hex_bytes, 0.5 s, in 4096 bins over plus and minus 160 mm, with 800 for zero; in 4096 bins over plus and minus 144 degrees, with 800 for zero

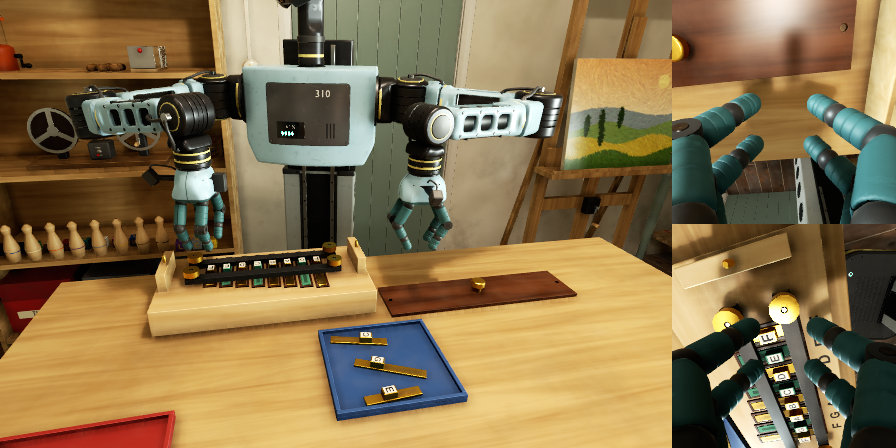R -241 324 676, 0 100 0, 7 0 100, 33, tips 19 -25 131, 19 24 131, -19 24 131, -19 -24 131. L 162 343 715, 1 100 0, -100 1 -8, 33, tips 19 24 131, 19 -25 131, -19 -24 131, -19 24 131. Base. Camera 442, 0 40 92, 100 -1 0

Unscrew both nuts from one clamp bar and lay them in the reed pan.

804800801800800800B488008008008008008008008008008008008006B0D6372A7FD803852B51800800800800800800800800800800800800800800800
